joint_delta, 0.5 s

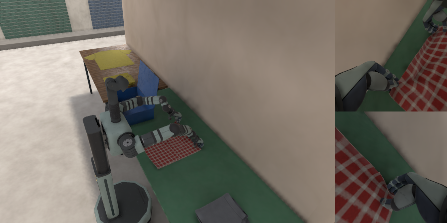R joints 104 6 28 66 22 -4 -15, 658 -128 18, -7 6 -100, 100 -1 -7, 27, tips 13 20 104, 18 59 105, 3 59 105, -11 60 102. L joints 75 30 117 87 71 41 -62, 611 117 116, 8 0 -100, -98 16 -8, 0, tips 12 -35 105, 18 -41 105, 4 -40 105, -11 -39 102. Torso joints 710. Base. Camera -162 -1161 1330, 37 71 -59, 89 -45 2

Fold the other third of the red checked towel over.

R489493491475482498478487t500507500i500494500m500492500r500492500 Lt504469483i497518491m500509495r500499500
